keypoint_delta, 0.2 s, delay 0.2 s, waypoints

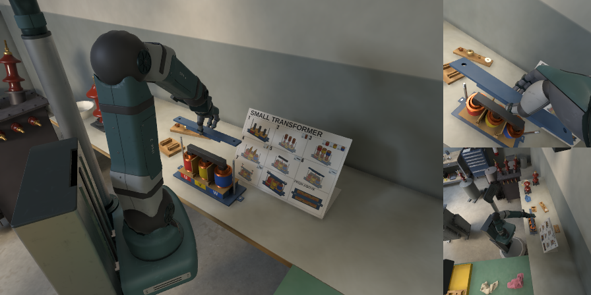R -82 547 913, -22 97 13, 60 3 80, 30, tips 15 24 124, 21 69 125, 4 69 125. Base. Camera 814, -2 57 82, 100 4 0

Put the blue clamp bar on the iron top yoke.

R496566507505499506487501482t503524493i500485496m500492497 B500500500
